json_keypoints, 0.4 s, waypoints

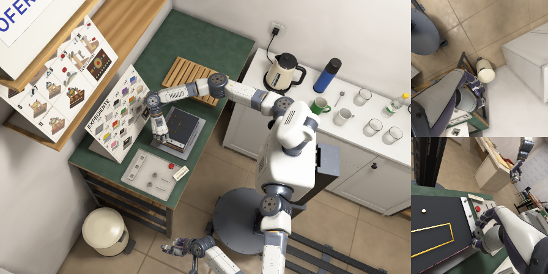R 604 -152 89, 0 5 -100, -52 85 4, 32, tips 15 23 125, 23 70 125, 6 71 125, -10 40 66, -21 40 59. L 463 403 159, 95 -3 -31, 31 1 95, 10, tips 15 -34 124, 24 -59 125, 7 -60 125, -10 -40 66, -21 -39 59. Camera 397 645 1703, -1 -46 -89, -98 -17 10
{"right": {"points": [603.6, -157.7, 209.0, 617.4, -174.1, 88.1, 590.1, -129.7, 90.2], "thumb": [14.9, 23.4, 124.5], "index": [23.4, 70.5, 125.3], "middle": [6.4, 70.7, 125.0], "ring": [-9.6, 40.3, 66.3], "little": [-21.3, 39.6, 59.4]}, "left": {"points": [349.3, 406.2, 196.0, 468.0, 403.2, 173.2, 458.8, 402.9, 144.8], "thumb": [15.2, -34.4, 124.4], "index": [23.5, -59.1, 125.1], "middle": [6.6, -59.6, 125.1], "ring": [-10.0, -40.3, 65.6], "little": [-21.2, -38.9, 59.3]}}

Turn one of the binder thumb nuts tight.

{"right": {"points": [604.6, -157.3, 210.7, 619.5, -173.9, 90.0, 589.2, -131.5, 91.7], "thumb": [15.0, 23.5, 124.5], "index": [23.4, 71.1, 125.7], "middle": [6.5, 70.6, 125.0], "ring": [-9.6, 40.3, 65.5], "little": [-21.1, 39.5, 58.7]}, "left": {"points": [348.5, 406.1, 196.5, 467.3, 403.0, 173.7, 458.1, 402.7, 145.4], "index": [23.5, -58.9, 125.1], "middle": [6.5, -60.4, 125.2], "ring": [-10.1, -40.2, 65.4], "little": [-20.9, -38.9, 59.4]}}
